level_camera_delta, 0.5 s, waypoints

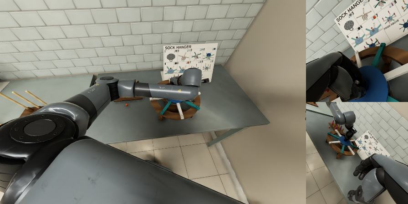R 522 292 130, 0 100 1, -52 0 85, 38, tips 17 20 124, 26 74 124, 6 74 124, -13 40 67. L 148 484 435, 1 100 0, 28 0 -96, 24, tips 17 -23 124, 25 -63 125, 6 -63 125, -13 -40 67. Base. Camera 1444, 0 81 58, 100 0 0

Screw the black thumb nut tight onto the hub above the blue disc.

R500500500500500500501t500499500i500500500m500500500r500500500 L500500499500500500482t504463487i499516493m500516492r500500495 B500500500
